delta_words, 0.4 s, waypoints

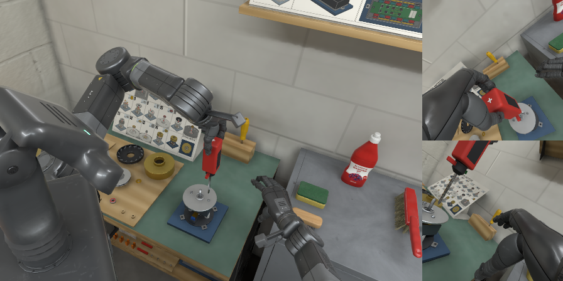R 194 716 579, -23 76 61, -16 -64 75, 96, tips 15 -12 123, 21 106 124, 4 106 125, -13 107 122, -28 104 102. L 40 524 608, 1 100 0, -42 1 -91, 36, tips 15 -18 124, 24 -69 125, 7 -69 125, -10 -43 55, -22 -42 50. Base. Camera 868, 4 64 77, 100 -7 0

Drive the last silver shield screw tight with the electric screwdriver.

R right 0t500500500r500500500 L left 18 up 20 away 8 tipaway 1 cw 12 close 15t504458484i498518494m499521491r500500500l500500500 B500500500
